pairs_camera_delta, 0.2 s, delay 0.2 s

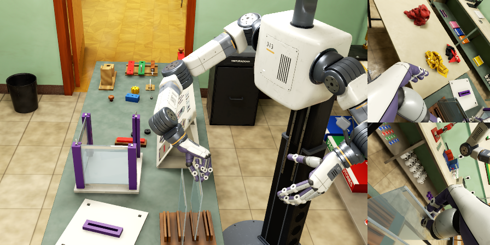R 50 180 1373, 6 99 15, 100 -7 5, 0, tips 15 40 123, 23 51 126, 7 52 124, -10 42 57, -22 41 52. L 273 140 1115, -75 12 65, 33 -79 52, 96, tips 15 12 123, 21 -106 124, 4 -106 125, -13 -107 122, -28 -104 102. Base. Camera 1134, 5 -84 -54

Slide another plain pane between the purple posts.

R: position x=+35 y=-85 z=-36 rotation rx=-1.4 ry=+0.0 rz=+3.5 thumb thumb_x=+8 thumb_y=+45 thumb_z=-32 index index_x=-7 index_y=-27 index_z=-15 middle middle_x=-3 middle_y=-23 middle_z=-16 ring ring_x=+0 ring_y=+0 ring_z=-1 little little_x=+1 little_y=-1 little_z=+1 | L: position x=+0 y=+0 z=+0 | base forward=+0 left=+0 turn_left=+0.0
